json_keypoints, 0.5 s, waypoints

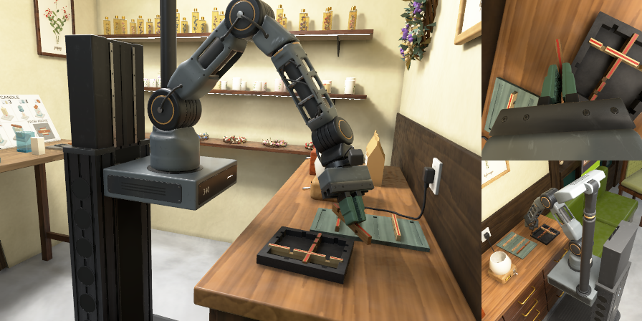R 558 -139 906, 35 -47 -81, -85 -53 -6, 7. Base. Camera 558 -862 1156, -32 93 -20, 94 34 3
{"arm": {"points": [516.6, -82.7, 1003.7, 569.7, -132.1, 907.2, 547.2, -146.2, 905.6]}, "base": [0.0, 0.0, 0.000]}

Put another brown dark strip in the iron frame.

{"arm": {"points": [518.2, -94.7, 996.0, 541.3, -169.3, 904.3, 521.5, -171.8, 903.6]}}
